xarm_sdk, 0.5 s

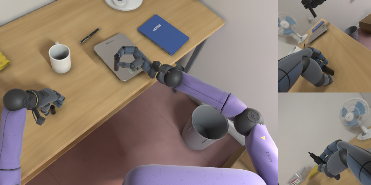R 660 238 197, -28 96 -9, 94 29 16, 11, tips 17 24 105, 26 51 107, 7 51 107. L 533 460 34, -1 -1 -100, -83 56 0, 33, tips 17 -15 106, 26 -63 107, 7 -63 107. Camera 96 283 948, 50 -13 -86, 1 -99 16
right.set_servo_cartesian([659.9, 237.5, 197.4, 120.1, -79.3, 166.5])
right.set_gripper_position(116)
right.move_thumb(17.2, 24.0, 105.4)
right.move_index(26.3, 50.8, 107.0)
right.move_middle(7.2, 50.8, 107.0)
left.set_servo_cartesian([532.8, 459.9, 34.4, 179.8, -1.0, -124.2])
left.set_gripper_position(336)
left.move_thumb(16.5, -15.0, 105.9)
left.move_index(26.3, -63.2, 106.6)
left.move_middle(7.2, -63.2, 106.6)

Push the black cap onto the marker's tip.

right.set_servo_cartesian([619.3, 258.4, 156.7, 119.6, -85.8, 170.5])
right.set_gripper_position(0)
right.move_thumb(20.1, 50.3, 95.3)
right.move_index(26.3, 32.1, 97.5)
right.move_middle(7.2, 40.2, 102.5)
left.set_servo_cartesian([532.8, 460.1, 34.9, 179.8, -0.9, -124.1])
left.set_gripper_position(151)
left.move_thumb(16.6, -24.9, 106.0)
left.move_index(26.3, -53.6, 106.6)
left.move_middle(7.2, -53.6, 106.6)
